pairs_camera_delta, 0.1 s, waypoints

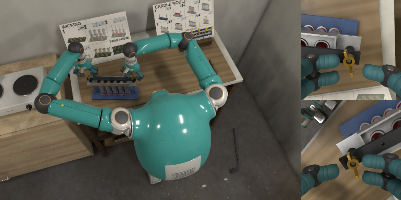R -97 -129 1348, 0 47 88, -88 -42 23, 26, tips 0 -22 130, 12 21 131, -12 21 131. L -352 -136 1352, 2 47 88, -100 4 0, 26, tips 0 22 130, 12 -21 130, -12 -21 130. Base. Camera 2193, -2 -47 -88

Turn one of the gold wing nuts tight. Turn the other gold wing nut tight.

R: position x=+0 y=+4 z=+10 rotation rx=+0.0 ry=-8.2 rz=-15.8 grip=+1 thumb thumb_x=+0 thumb_y=+0 thumb_z=+0 index index_x=+0 index_y=+1 index_z=+0 middle middle_x=+0 middle_y=+1 middle_z=+0 | L: position x=+0 y=+5 z=+9 rotation rx=-0.1 ry=-8.7 rz=-15.8 grip=+1 thumb thumb_x=+0 thumb_y=+0 thumb_z=+0 index index_x=+0 index_y=+0 index_z=+0 middle middle_x=+0 middle_y=-1 middle_z=+0 | base forward=+1 left=+0 turn_left=+0.0
